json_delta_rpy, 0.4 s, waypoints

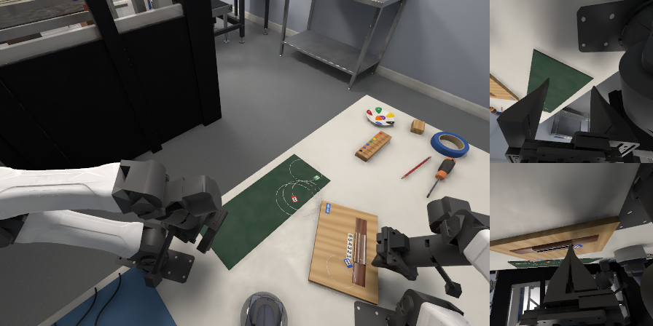R 177 -243 41, 6 59 -80, -100 9 -1, 0. L 110 194 79, 32 -16 -93, 30 95 -6, 75. Camera -85 20 642, 63 16 -76, 25 -97 0

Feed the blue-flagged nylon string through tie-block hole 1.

{"right": {"position": {"x": -5.8, "y": -5.5, "z": 1.5}}, "left": {"position": {"x": 0.2, "y": -0.3, "z": 0.4}, "rotation": {"roll": -0.2, "pitch": -0.4, "yaw": -0.2}}}
